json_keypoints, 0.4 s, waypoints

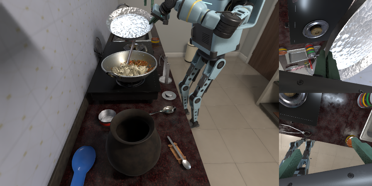R 402 -360 1222, 1 0 -100, 17 -99 0, 110. L 531 58 1188, 33 -67 -67, 87 -6 49, 3. Base. Camera 916 1062 1453, -22 -75 -62, -96 29 -1
{"right": {"points": [400.5, -360.0, 1342.0, 391.0, -295.7, 1222.0, 412.6, -423.9, 1222.0]}, "left": {"points": [491.2, 138.2, 1268.3, 540.8, 57.7, 1193.6, 521.2, 59.1, 1182.5]}, "base": [0.0, 0.0, 0.000]}

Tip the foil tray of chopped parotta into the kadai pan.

{"right": {"points": [400.5, -360.3, 1341.9, 391.1, -295.9, 1221.9, 412.7, -424.1, 1221.9]}, "left": {"points": [456.8, 35.2, 1250.1, 513.0, -21.3, 1159.8, 496.6, -17.1, 1149.2]}}
